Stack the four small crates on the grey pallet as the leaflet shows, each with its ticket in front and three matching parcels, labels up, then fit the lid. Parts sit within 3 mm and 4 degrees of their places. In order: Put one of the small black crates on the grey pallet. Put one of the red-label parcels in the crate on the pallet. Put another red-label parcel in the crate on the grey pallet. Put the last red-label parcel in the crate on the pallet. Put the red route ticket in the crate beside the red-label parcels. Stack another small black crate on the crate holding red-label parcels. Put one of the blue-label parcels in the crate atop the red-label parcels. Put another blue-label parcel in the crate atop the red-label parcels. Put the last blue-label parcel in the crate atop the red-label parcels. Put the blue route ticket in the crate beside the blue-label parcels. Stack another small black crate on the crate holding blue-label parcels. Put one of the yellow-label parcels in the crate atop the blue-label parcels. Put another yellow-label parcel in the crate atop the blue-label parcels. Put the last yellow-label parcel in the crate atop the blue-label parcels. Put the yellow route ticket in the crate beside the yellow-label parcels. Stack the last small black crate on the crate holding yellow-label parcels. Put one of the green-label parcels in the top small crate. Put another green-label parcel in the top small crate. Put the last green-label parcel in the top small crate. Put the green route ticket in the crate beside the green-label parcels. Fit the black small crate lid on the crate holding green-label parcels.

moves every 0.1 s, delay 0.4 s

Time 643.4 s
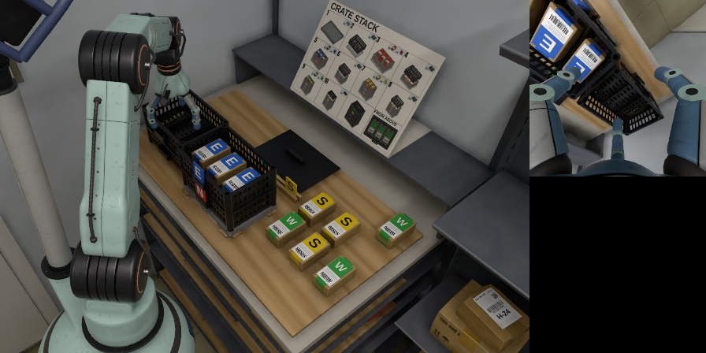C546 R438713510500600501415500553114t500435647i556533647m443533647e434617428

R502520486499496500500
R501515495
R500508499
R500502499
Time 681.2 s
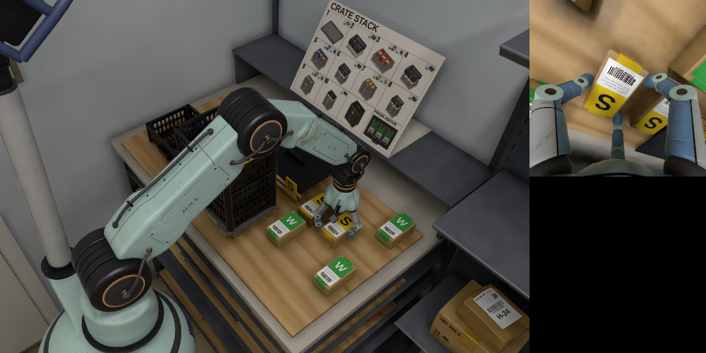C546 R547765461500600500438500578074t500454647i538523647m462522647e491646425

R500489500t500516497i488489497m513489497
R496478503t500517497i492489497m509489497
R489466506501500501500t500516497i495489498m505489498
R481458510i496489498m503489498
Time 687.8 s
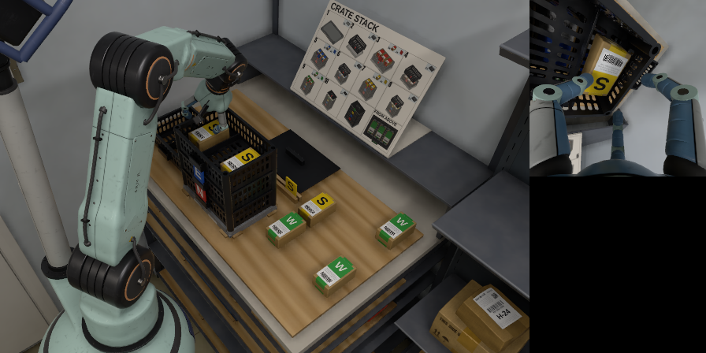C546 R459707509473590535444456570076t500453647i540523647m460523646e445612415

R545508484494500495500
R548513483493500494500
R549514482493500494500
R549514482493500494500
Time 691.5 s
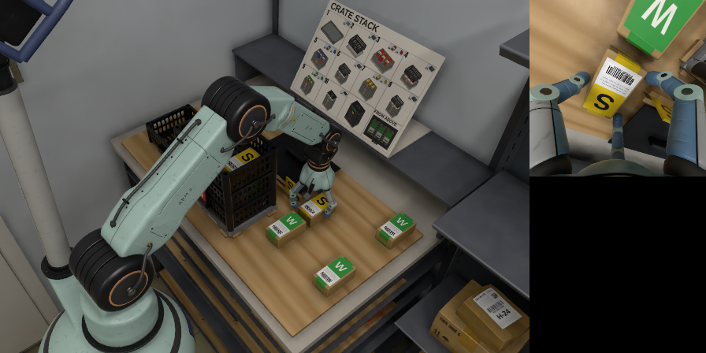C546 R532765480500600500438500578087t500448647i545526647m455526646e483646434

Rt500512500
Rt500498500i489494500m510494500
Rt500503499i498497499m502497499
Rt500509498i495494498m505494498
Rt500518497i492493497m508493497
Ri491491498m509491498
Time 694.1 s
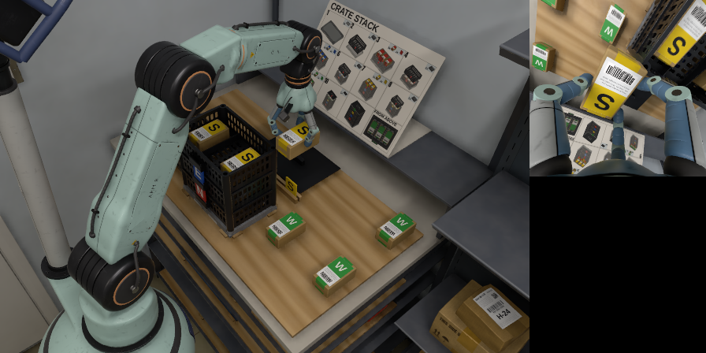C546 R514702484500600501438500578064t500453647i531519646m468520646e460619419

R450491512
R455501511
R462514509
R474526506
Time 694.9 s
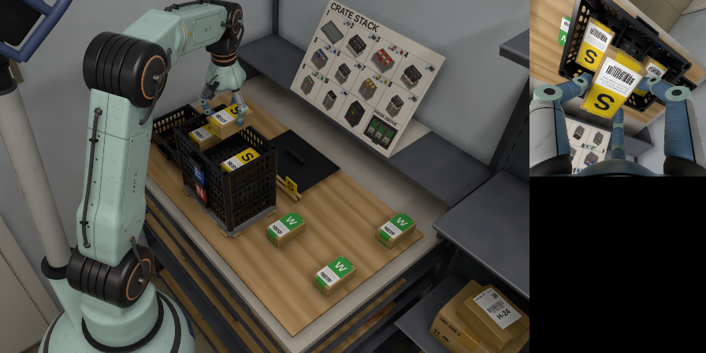C546 R473696494500600500437500578064t500453647i531519646m468520646e443612415

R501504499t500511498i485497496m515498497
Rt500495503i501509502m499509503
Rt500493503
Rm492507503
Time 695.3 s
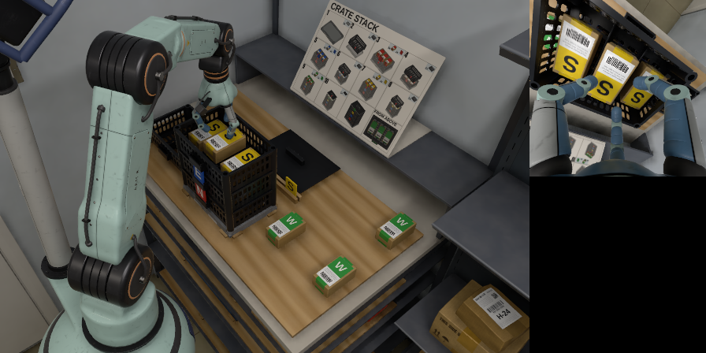C546 R469708495500600500437500578050t500466645i530512645m469512645e443613418

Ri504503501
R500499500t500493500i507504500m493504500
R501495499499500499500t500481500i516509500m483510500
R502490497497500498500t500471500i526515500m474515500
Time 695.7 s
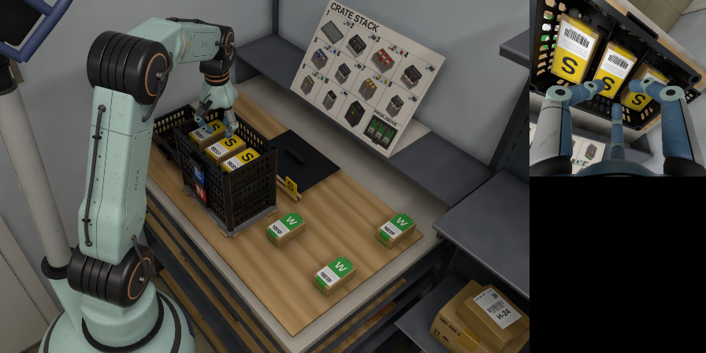C546 R469709495500600500437499578046t500468646i527515646m473515646e443613419

R505488493494499495500t500473500i525514500m476514500
R508489490492498493500m484509499
R510491488490498491500
R511494487488498490500
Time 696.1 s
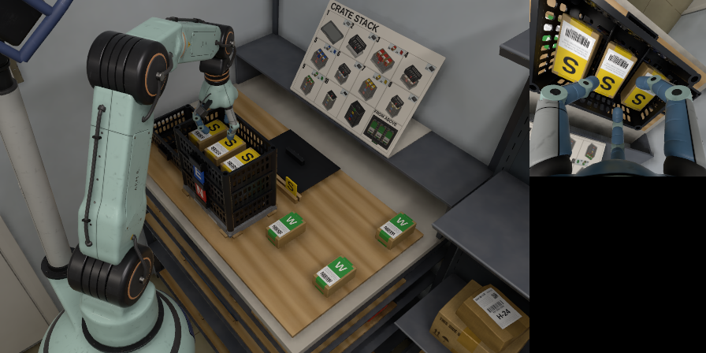C546 R469708495500600500437500578066t500458647i535520647m465520647e443613418

R510502488489498491500
R508509491491499493500
R505512495
R502510498498500498500
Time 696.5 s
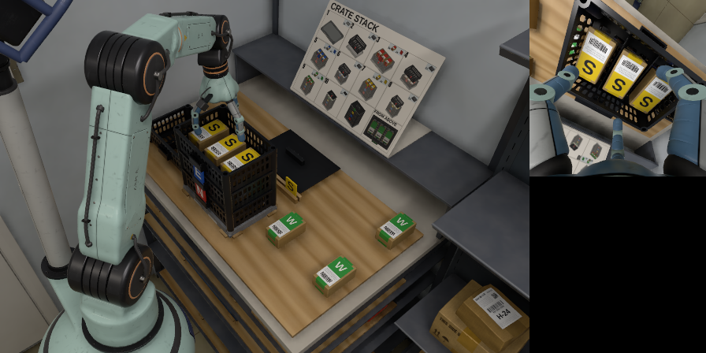C546 R472704491510599489436514576120t500432647i559534647m442534647e442613419

R500506499
hold
hold
R500500500
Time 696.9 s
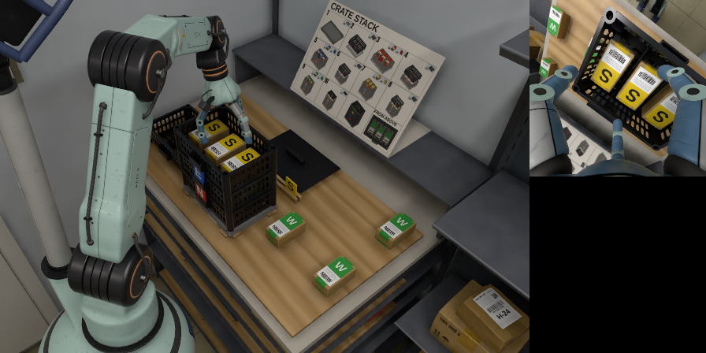C546 R476706487520595477437530572121t500431647i560534647m441534647e442615422

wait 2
R499507501500501500500
R498514502500502500500
R499522502
R500526501
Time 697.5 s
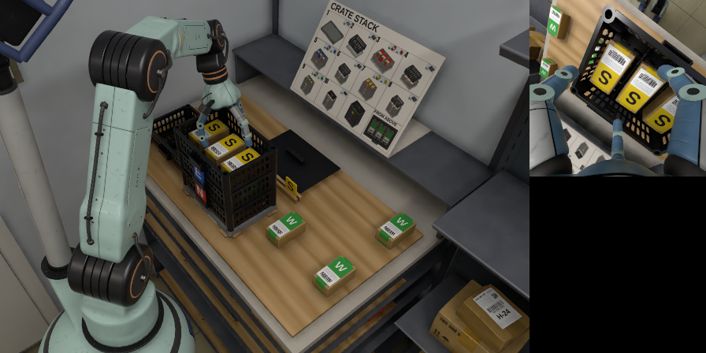C546 R476707486520595477437531571121t500431647i560534647m441534647e442615423

R500523499
R500514500
R500506500
R500502500
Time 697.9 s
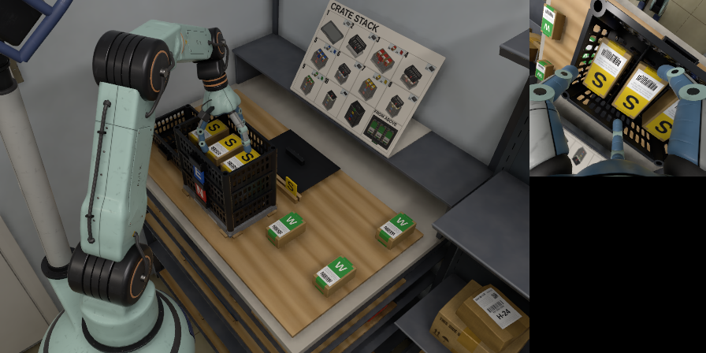C546 R476714487520595476438531573121t500431647i560534647m441534647e443616425

hold
hold
Rt500506500i496498500m505497500
R500499500
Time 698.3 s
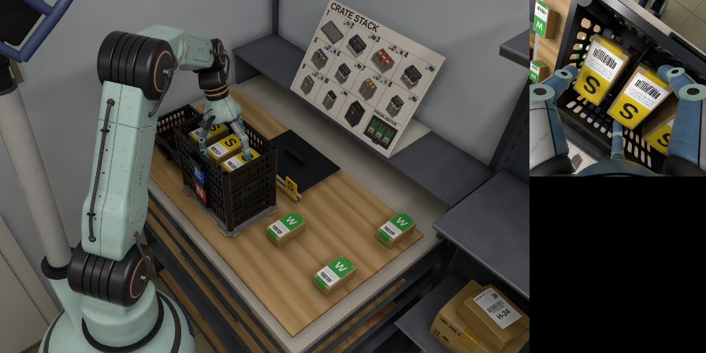C546 R476720487520595476438531573121t500431647i560534647m441534647e443618428

hold
R500500500t500499500i499500500m501500500
Rt500501500i495497501m506497501
Rt500505500i490494501m511494501
Rt500508501i487493501m513493501
Rm513494501
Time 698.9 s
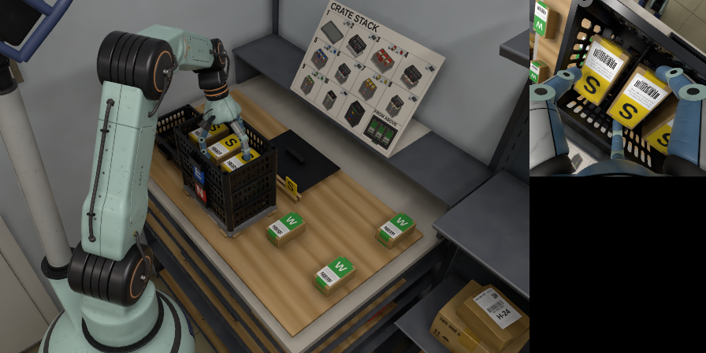C546 R476720487520595476438531573114t500436647i558533647m444532646e443618428

hold
Rt500501500
hold
Rt500494499i497501500m500504500
R499500500500501500500i496502500m500505500
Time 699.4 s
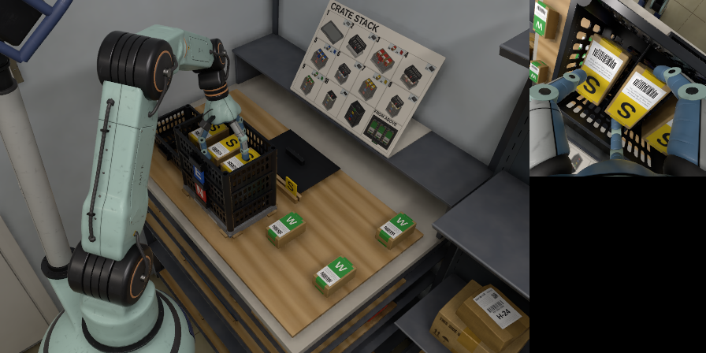C546 R476720487520595476439531573105t500443648i557530647m445528647e443618428

R499500500500503500500m501505499
R498500500500503500500m503504499
R498500500500503500500i495500500
Rm505501500
Ri495499500
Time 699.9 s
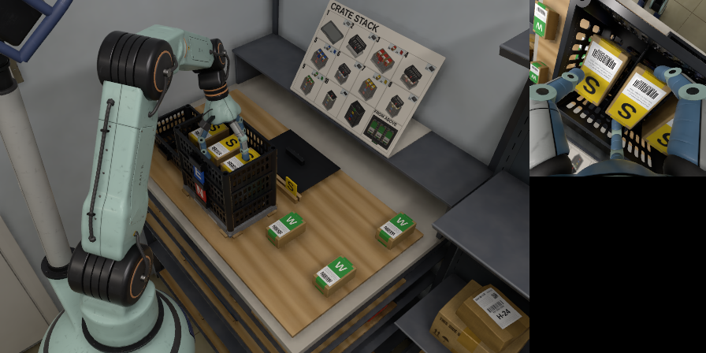C546 R475720487519595476440531574111t500439647i556532647m443531647e443618428

Ri495499500m506499501
Rm506498501
Rt500493500i500502501m501501502
Ri501502501m500502502
R500499500i502502501
Rm500501500
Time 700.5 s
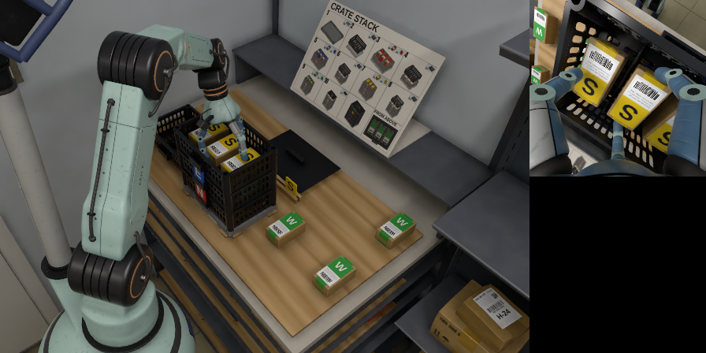C546 R475720487519595476442531576112t500438647i556532646m443534646e443618428

Ri502501500
Ri502500500m499499500
Rm498499500
hold
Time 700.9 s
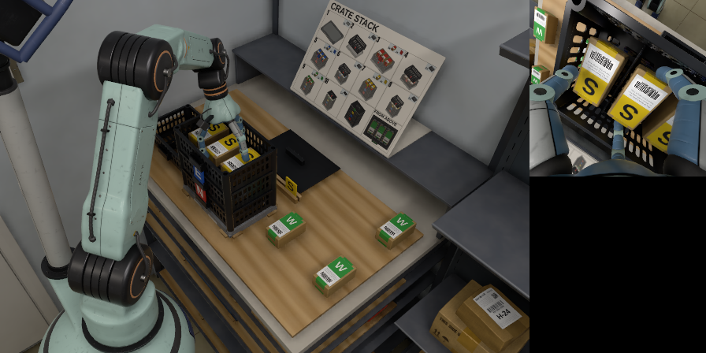C546 R475719487519595476442531576120t500431647i558534647m442536647e443618428

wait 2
R500499500
R500495500
R500489500
R500481500
R500475500
R500478500
R500486500
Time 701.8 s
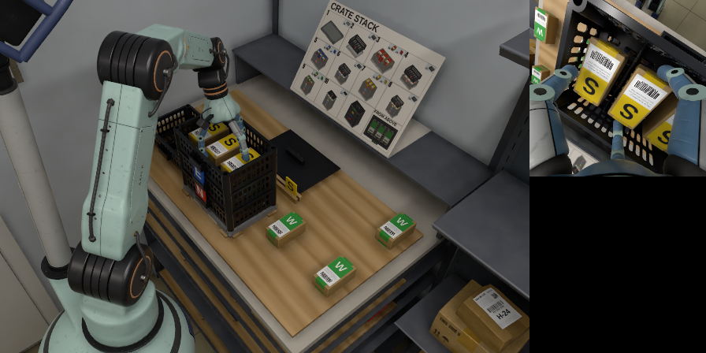C546 R475719487519595476442531576121t500431647i560535647m440535647e443618428

R500493501
hold
hold
hold
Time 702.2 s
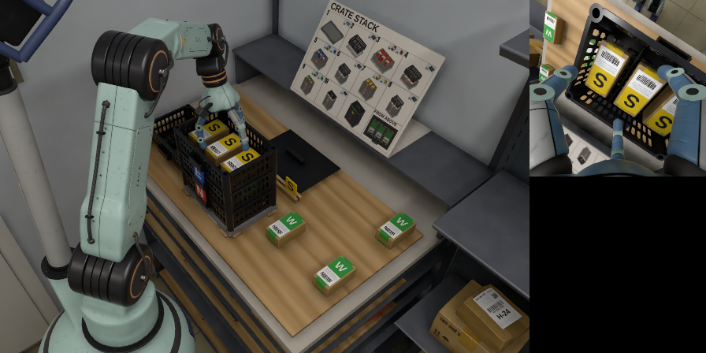C546 R475710487519595476442531576121t500431647i560535647m440535647e442616424

hold
R500493500t500512500i491495500m509495500
R502485500
R510476501501496502500t500511499i491495499m509495499
R520473504502493505500i491495499m509495499
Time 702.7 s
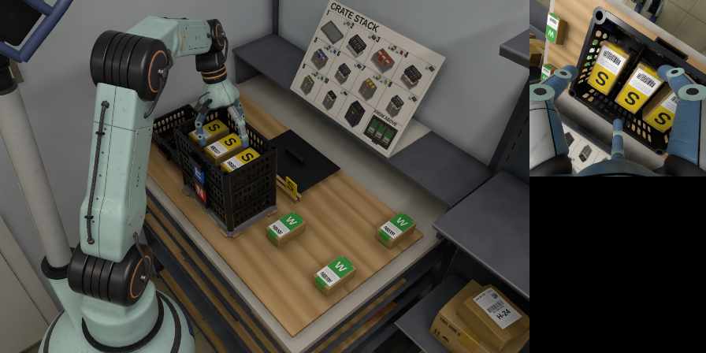C546 R475708487519595476442531576121t500431647i560535647m440535647e442616424

R532480506503489507500t500503500i491494500m509494500
R540491508504486508500t500503500i489494500m510494500
R544499509505484508500t500506500i489494500m510494500
R544503510506484507500t500508500i490494500m510494500
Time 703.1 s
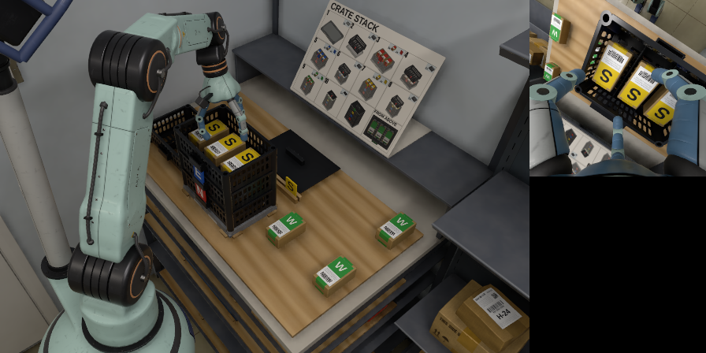C546 R476702487518596477440530574101t500442647i551530647m449530647e442615422

R544505509507484507500t500509500i490494500m510494500
R543507509507484507500t500512500i490494500m510494500
R540514508506485505500t500512500i490494500m511494500
R534522507506487504500t500512500i490494500m511494500
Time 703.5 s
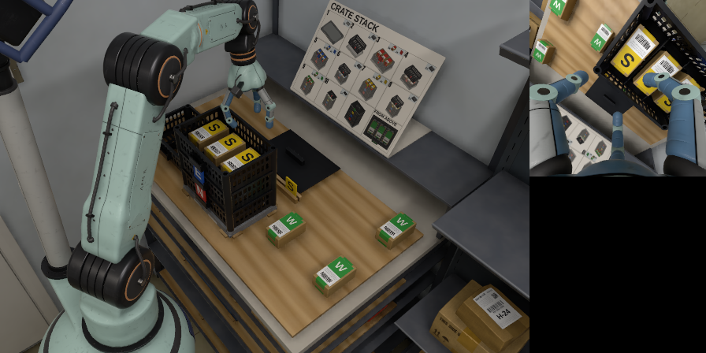C546 R492697491511598485424518563082t500447646i540523647m459523647e449617423

R522533505504492502500t500512500i490494500m511494500
R510542502502496501500t500512500i491495500m509495500
R503549501t500512500i495497500m505497500
R501553501t500503500i498499499m502499499
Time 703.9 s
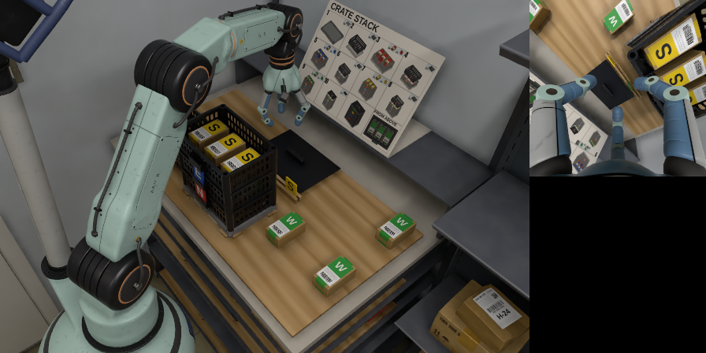C546 R510700495502600495410504544055t500460646i529517647m471517647e460623427

R500554500t500503498i493496497m507496497
R500553500t500504500i499499500m501499500
R500552500t500504499i497498499m503498499
R500548500t500505499i496497498m505497498
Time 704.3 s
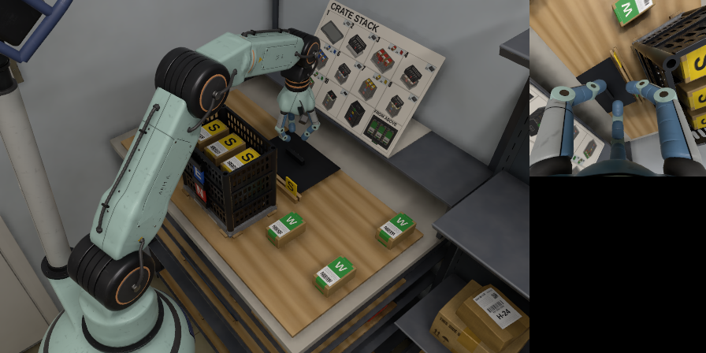C546 R517718496500600499407500536029t500474647i519511647m482511647e466629431

R500534500t500502501i501501501m499501501
R499521500t500501500i499499500m501499500
R499509500t500504499i495498498m504498498
Rt500500501i502502501m497502501
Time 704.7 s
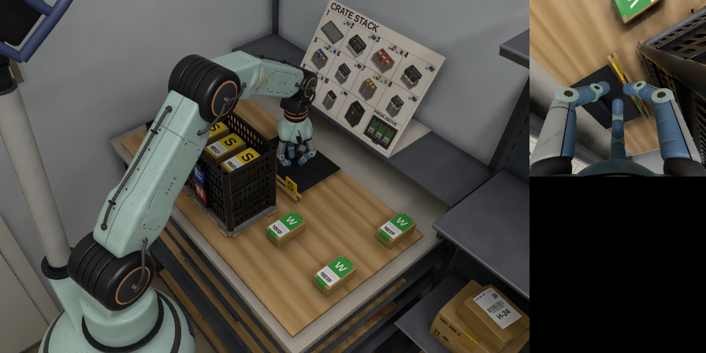C546 R517741496500600499407500536022t500479646i516509646m485509646e470636436

Rt500499501
hold
Ri503501501
hold
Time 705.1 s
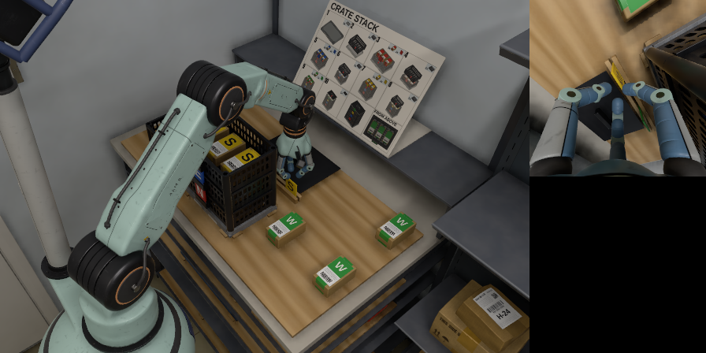C546 R516751496500600499407500536016t500482646i514508645m487508645e472640439

hold
R501504500
R501509500501501500500
R501515499
R500518499
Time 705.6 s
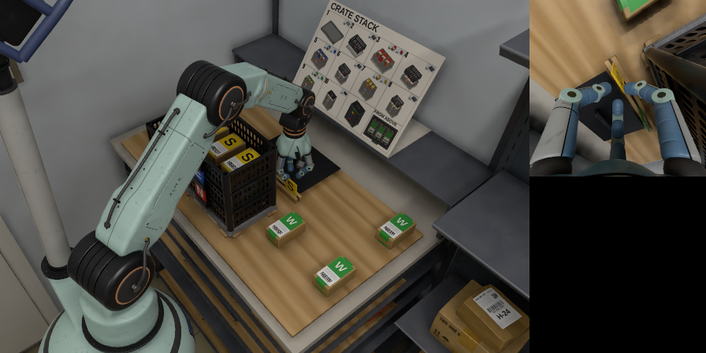C546 R516751496500600499407500536022t500481647i517510646m483510646e472640439

R500515500
R500510500
hold
hold
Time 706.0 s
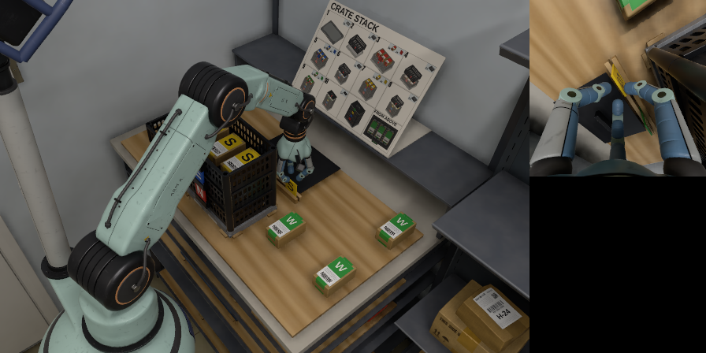C546 R517755496500600500407500537022t500481647i517510646m483510646e473642439

hold
Rt500505500i496498500m504498500
hold
Rt500505500i496498500m504497500
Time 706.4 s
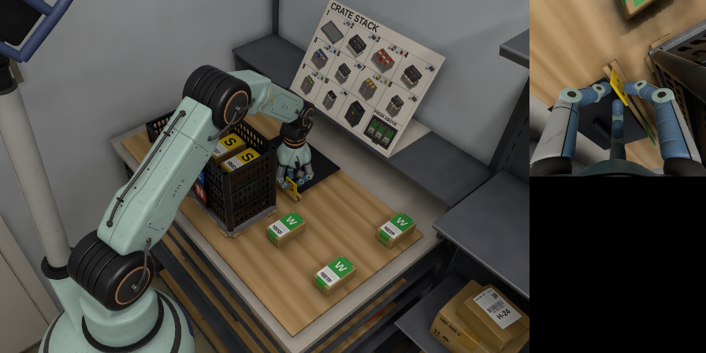C546 R517760496500600500407500537022t500481647i517510646m483510646e474644441

Rt500505500i496498500m504497500
Rt500505500i496498500m504497500
Rt500505500i496498500m504498500
Rt500505500i496497500m505498500
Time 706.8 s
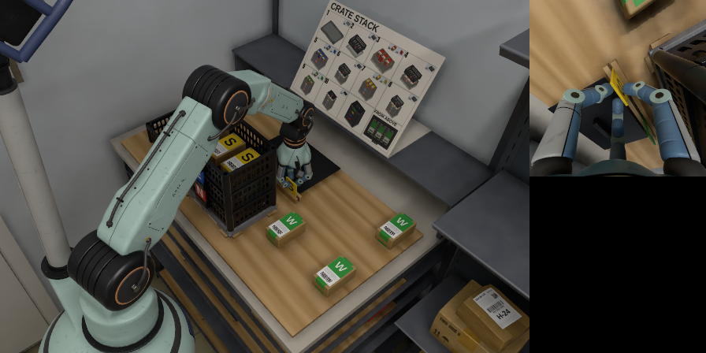C546 R517760496500600500407500537016t500485647i514508647m486508647e474644441

Rt500501500i500499500m505497500
Rt500499500m505497500
Rt500502499i497498499m502499499
Rt500506497i492496496m505498496
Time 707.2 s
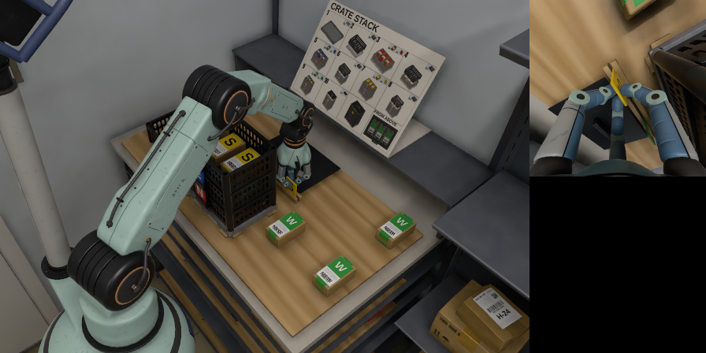C546 R517760496500600500407500537007t500490647i511507647m490506647e474644441

Rt500509496i488494494m509496494
Rt500510495i487492492m512494492
hold
R500497500t500508496m510495494
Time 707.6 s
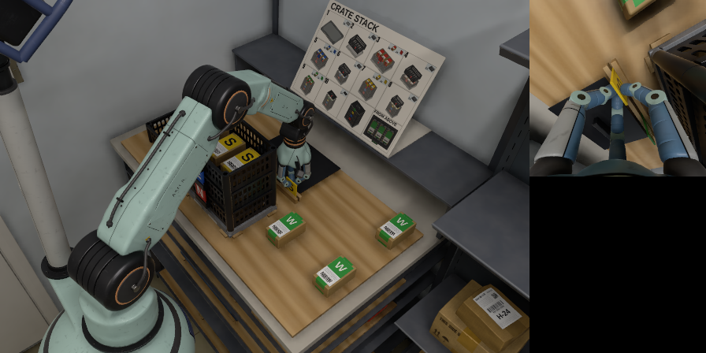C546 R517760496500600500407500537004t500490647i511506647m492503647e474644441

R500491500
R500483500
R500476500
R500466500
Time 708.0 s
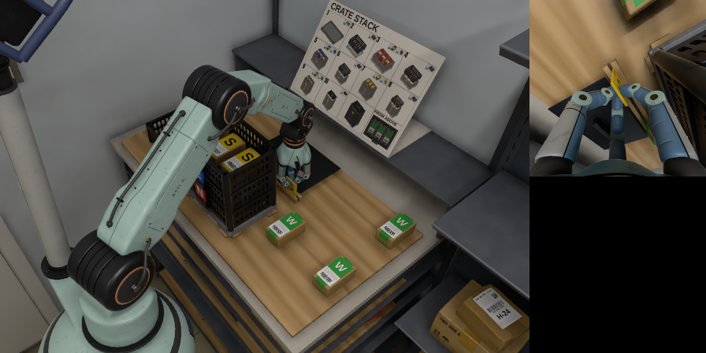C546 R517760496500600500407500537001t500493646i510506647m494503646e474644441

R500457500
R500450500
R500447500
R499449500
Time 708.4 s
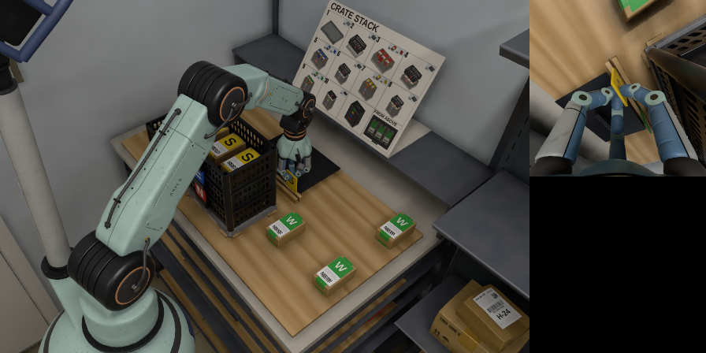C546 R517751496500600501407500537001t500493646i510506647m494503646e473641439

R497452499
R491454497
R483456495
R476457494m511495493
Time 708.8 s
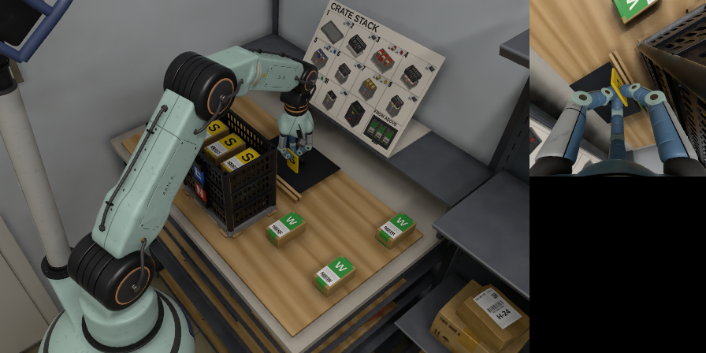C546 R517730496500600501407500537001t500493646i510506647m494503646e468632433

R473457493
R471465492
R467475490i489491493m510495494
R461482489
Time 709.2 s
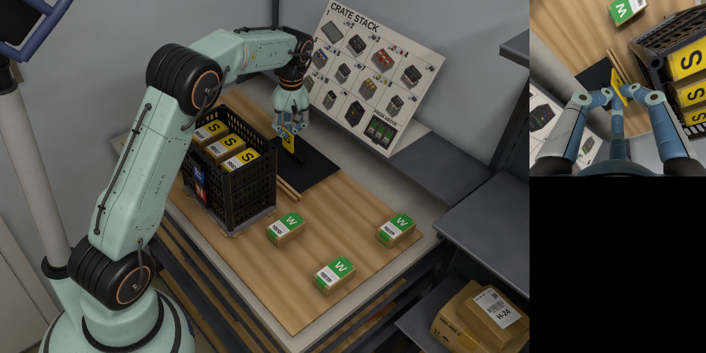C546 R512710495500600501407500537001t500493646i510506647m494503646e463625427

R455487488
R451490487
R450491486
R450491486
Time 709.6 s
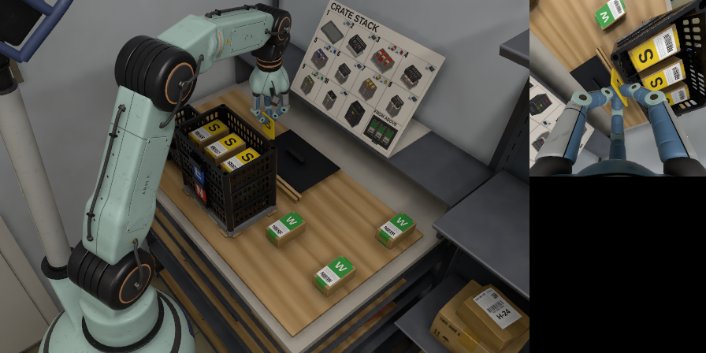C546 R498696491501600501407500537001t500493646i510506647m494503646e453616419

R450491486
R452495487499499501500
R458502489
R466513491
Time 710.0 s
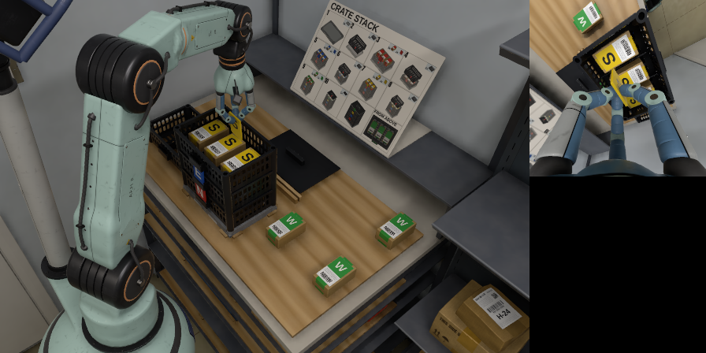C546 R477692485501600501407500537001t500493646i510505647m494503646e443609409

R476525494
R485529496
R494523499
R499513500
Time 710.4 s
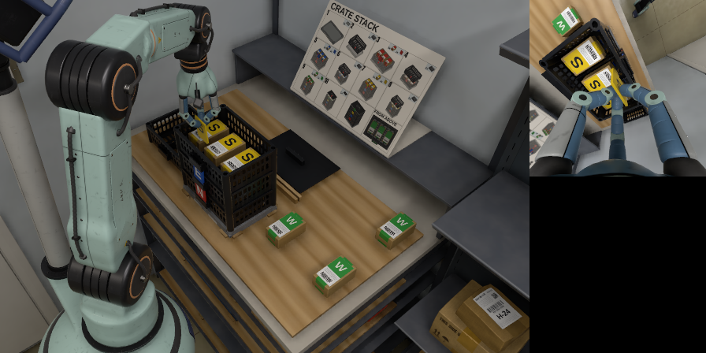C546 R457691480501600500407501537001t500493646i510505647m494503646e436606399

R500505500
R500501500
hold
hold
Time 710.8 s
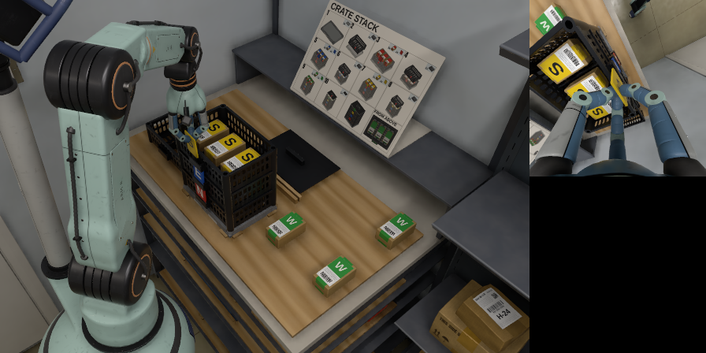C546 R452701478500600500407500537001t500493646i510505647m494503646e435606399

hold
R501501501
R501503502499499501500
R502504502497499501500
R503504503497499501500
R502505503497499501500
R501505501
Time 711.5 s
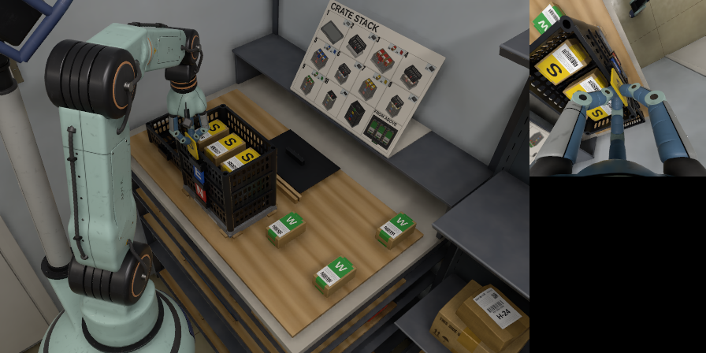C546 R452702478500600500407500537001t500493646i510505647m494503646e435606400

R501505500
R501505500
R501504501
R501504501
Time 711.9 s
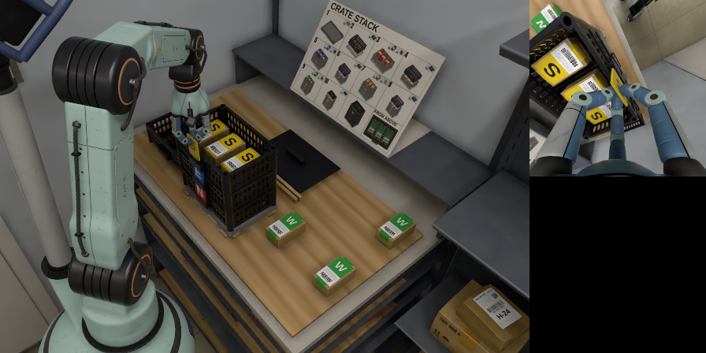C546 R453704480498600496406500535001t500493646i510505647m494503646e436607404

R500504501
R500505500
R500506500
R500506500i488492493
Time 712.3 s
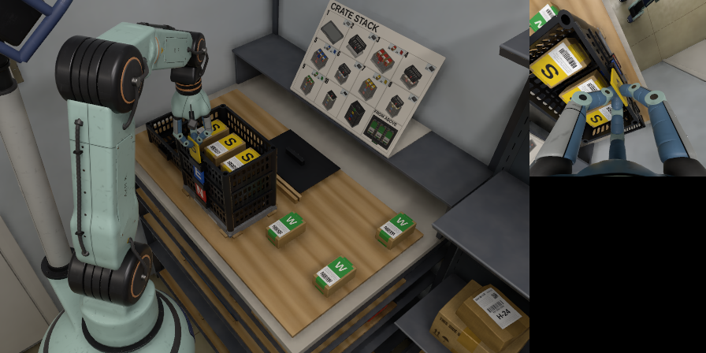C546 R453706480498600495406500535001t500493646i510505647m494503646e437607405

R500506500
R500506500499500500500
R500505500499500501500
R500503500
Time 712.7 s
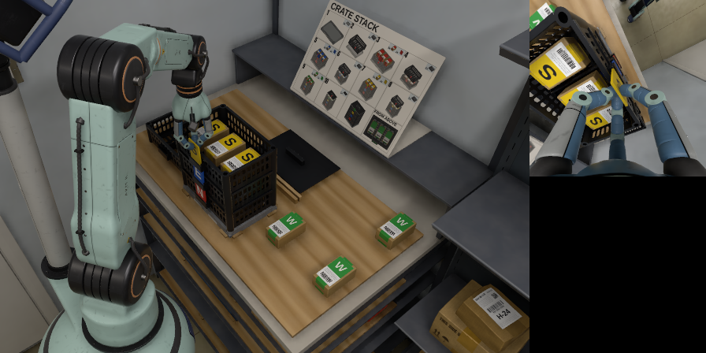C546 R453708480498600495406500535001t500493646i510505647m494503646e437608406

hold
hold
Rt500506497i489493494m508496495
Rt500503499i495497498m504498498
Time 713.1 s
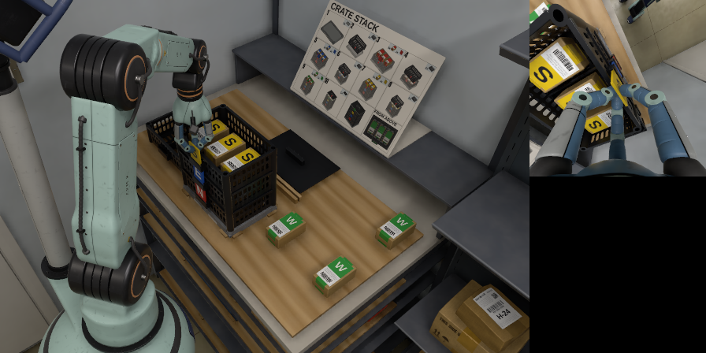C546 R453711480498600494406500535001t500493646i510506647m494503646e437608408

R500499500t500499500i501500500m499500500
Rt500497500i502501500m498502500
Rt500495500i504502500m496503500
R500499500t500486500i512507499m488508500
R500493500t500476500i522513499m478514501
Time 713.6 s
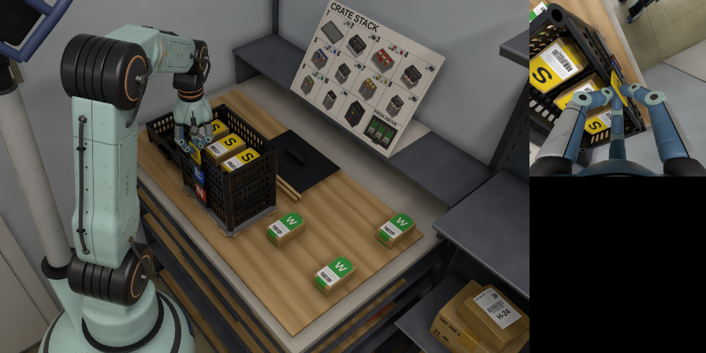C546 R453711480497600494406499535002t500492646i510506647m493503646e437608408

R500486500t500468500i529517499m470518501
R499475502t500464501i532519500m466520501
R498467507500502500500t500467500i527516500m469518500
R495467517500504500500
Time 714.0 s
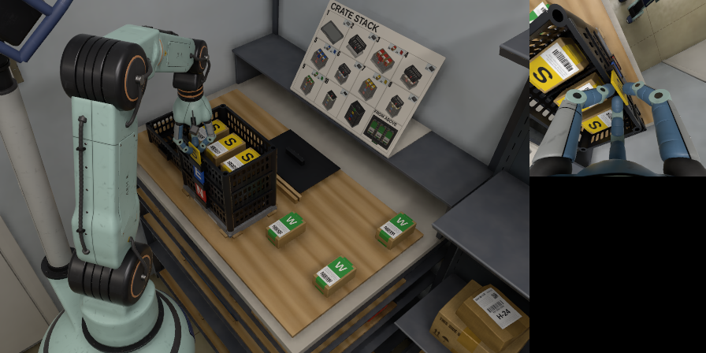C546 R453710480497600494406499535018t500483647i517510647m487507646e437608408

R491476528500506499500t500489499
R489492538501508499500
R487506544501510499500
R486514546501510499500
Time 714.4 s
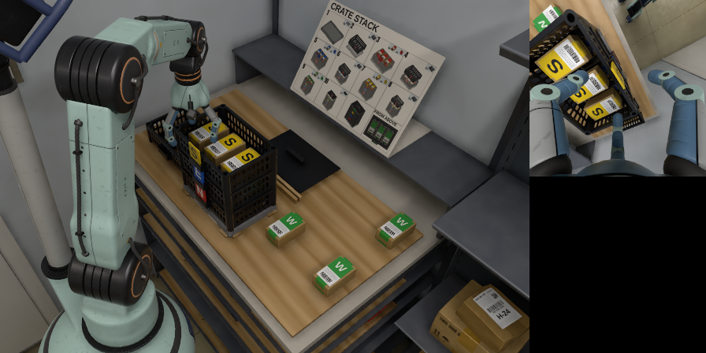C546 R453699482497600495407499537101t500441648i552530647m450529648e436607405

R486517548501510499500
R486519548502511500500
R485519548502511500500
R485519548502511499500
